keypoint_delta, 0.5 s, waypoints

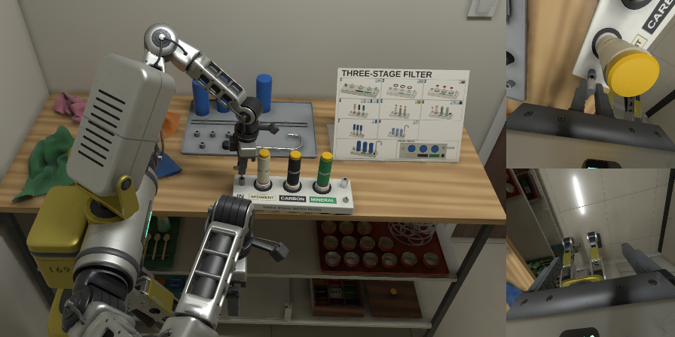R -26 825 532, 0 100 0, -1 0 -100, 110. L -22 987 1035, -11 99 -2, 16 0 -99, 17. Base. Camera 1938, 1 69 72, 100 -1 0

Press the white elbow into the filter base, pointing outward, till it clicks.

L499509500499501515502501481 B500500500
